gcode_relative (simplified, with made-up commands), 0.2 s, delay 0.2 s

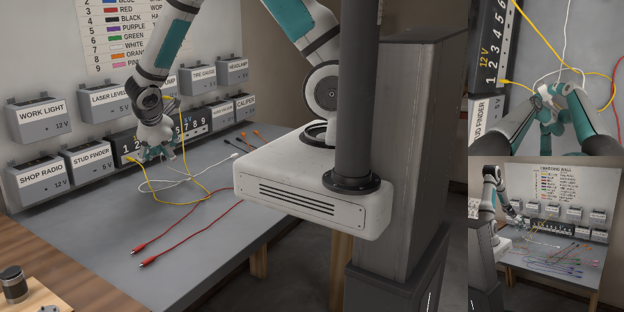R 583 39 133, 37 -44 -82, -51 64 -57, 39, tips 0 28 100, 14 -2 146, 16 22 108, -16 22 108, -15 -2 146. Base. Camera -286 734 526, 61 -71 -36, -77 -63 -5

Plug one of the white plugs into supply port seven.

G91 G1 X1.9 Y-13.3 Z7.0 A0.1 B-1.0 C3.3 S38.3
